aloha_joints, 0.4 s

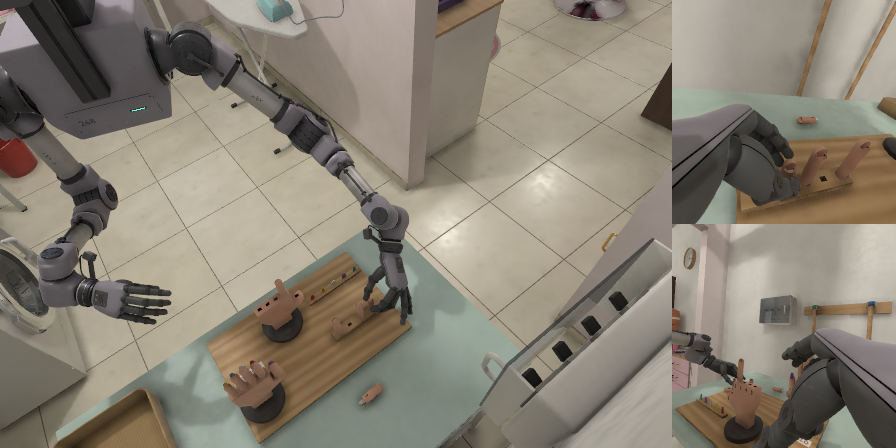R joints -1 -6 116 67 -75 -28, 436 -11 227, -2 79 -61, 67 46 58, 96, tips 15 -12 123, 26 105 124, 5 106 125, -16 106 122, -40 102 103. L joints 13 39 59 94 -45 -11, 535 476 66, 25 -70 -67, -94 -34 0, 22, tips 15 -28 125, 22 -66 126, 5 -65 127, -19 -133 108, -44 -122 85. Torso joints 570. Base. Camera 1011 366 1082, -59 7 -80, 26 96 -11
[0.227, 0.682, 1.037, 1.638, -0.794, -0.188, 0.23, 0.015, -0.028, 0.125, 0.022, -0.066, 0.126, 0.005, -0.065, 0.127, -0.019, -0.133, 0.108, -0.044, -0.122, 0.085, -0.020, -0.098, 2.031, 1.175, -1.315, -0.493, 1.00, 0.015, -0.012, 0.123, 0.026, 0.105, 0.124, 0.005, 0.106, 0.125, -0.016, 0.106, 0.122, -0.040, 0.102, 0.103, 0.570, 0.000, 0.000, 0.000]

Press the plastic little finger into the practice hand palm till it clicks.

[0.227, 0.682, 1.036, 1.638, -0.794, -0.188, 0.00, 0.016, -0.045, 0.122, 0.021, -0.052, 0.125, 0.005, -0.049, 0.123, -0.019, -0.133, 0.109, -0.045, -0.122, 0.085, -0.021, -0.098, 2.031, 1.175, -1.315, -0.493, 1.00, 0.015, -0.012, 0.123, 0.026, 0.105, 0.124, 0.005, 0.106, 0.125, -0.016, 0.106, 0.122, -0.040, 0.102, 0.103, 0.570, 0.000, 0.000, 0.000]
